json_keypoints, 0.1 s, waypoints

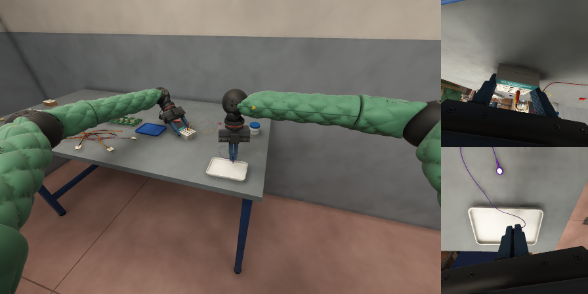R 677 36 53, -15 -2 -99, 15 -99 0, 4. L 896 304 22, -37 -60 -71, 85 -53 1, 60. Camera 150 14 477, 80 11 -58, 13 -99 0
{"right": {"points": [694.1, 38.2, 172.0, 674.9, 47.7, 53.3, 678.5, 24.3, 53.3]}, "left": {"points": [940.6, 376.6, 106.6, 930.3, 283.2, 22.0, 862.6, 325.1, 21.5]}}

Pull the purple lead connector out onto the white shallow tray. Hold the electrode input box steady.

{"right": {"points": [688.2, 21.9, 140.7, 660.6, 28.0, 23.7, 663.6, 8.3, 23.6]}, "left": {"points": [940.1, 376.3, 101.8, 925.4, 285.3, 17.4, 865.6, 321.9, 17.4]}}
